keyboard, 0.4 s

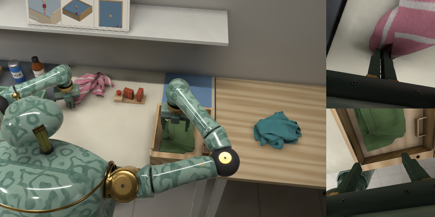R 63 1031 772, 0 100 0, 99 0 -11, 80. L -425 1199 1023, -1 100 1, 97 1 24, 4. Base. Camera 1213, 1 77 64, 100 -2 0

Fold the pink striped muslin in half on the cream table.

R> a1 w1 i1 L> r3 s2 x4
